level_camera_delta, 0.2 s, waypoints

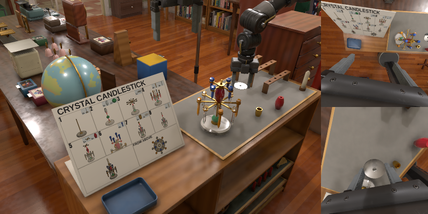R 357 596 1052, 0 100 0, 99 0 -16, 57. L 42 237 706, 0 100 0, 87 0 49, 110. Camera 728, 0 56 83, 100 1 0

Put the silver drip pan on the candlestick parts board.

R509550511500501500497 L500500500
